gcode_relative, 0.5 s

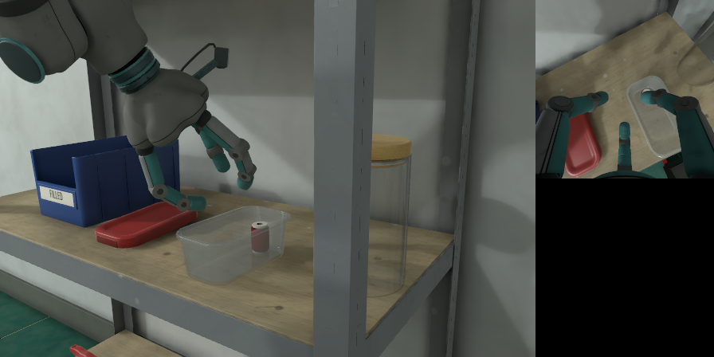R 681 230 107, 57 -16 -81, -73 -56 -40, 66, tips 0 -43 179, 37 21 179, -37 21 179. Camera 184 -218 265, 79 57 -23, 58 -81 -2

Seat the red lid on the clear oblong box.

G91 G1 X1.8 Y29.4 Z-12.2 A4.6 B-0.1 C-4.3 S82.7
M100 (thumb) 0.0 -8.4 0.0
M100 (index) 7.2 4.7 0.1
M100 (middle) -7.2 4.7 0.1
